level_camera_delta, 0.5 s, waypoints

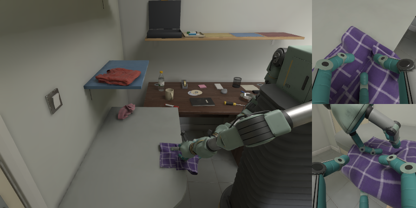R 216 746 767, -81 21 -55, -40 49 78, 66, tips 0 -41 147, 35 21 147, -36 21 147. L 113 726 774, -43 65 63, 53 -38 76, 44, tips 0 30 146, 26 -15 147, -26 -15 146. Base. Camera 1543, -1 48 88, 100 2 0

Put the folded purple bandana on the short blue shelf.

R500492501500500500501t500500500i500500500m500500500 L501502500500500500504t500500500i500500500m495495502 B500500500
